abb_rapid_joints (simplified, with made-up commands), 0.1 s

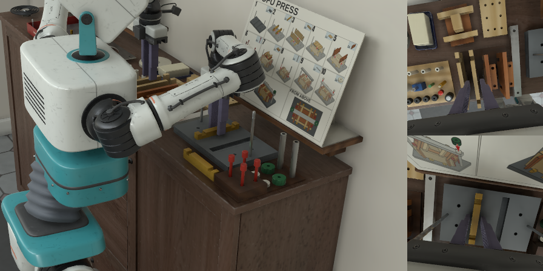R joints 111 8 -105 85 -68 81 -113, 450 14 39, 0 0 -100, 10 -100 0, 30. L joints 129 67 -110 117 -69 98 -126, 372 307 103, 0 0 -100, 9 -100 0, 28. Torso joints 356. Base. Camera -438 -1458 913, 44 77 -46, 88 -48 5
T_ROB_R: MoveAbsJ [111.2,7.8,-104.8,84.6,-67.9,80.7,-113.3], v10, fine, tool0;
T_ROB_R: g_MoveTo 30.2;
T_ROB_L: MoveAbsJ [129.2,66.6,-110.0,116.9,-69.5,97.8,-125.6], v10, fine, tool0;
T_ROB_L: g_MoveTo 28.4;
Set_torso [355.8];
Set_base [0.0,0.0,0.0];

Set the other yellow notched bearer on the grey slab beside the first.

T_ROB_R: MoveAbsJ [111.6,7.9,-104.5,84.4,-67.5,81.2,-113.4], v20, fine, tool0;
Set_base [-0.2,0.1,0.0];
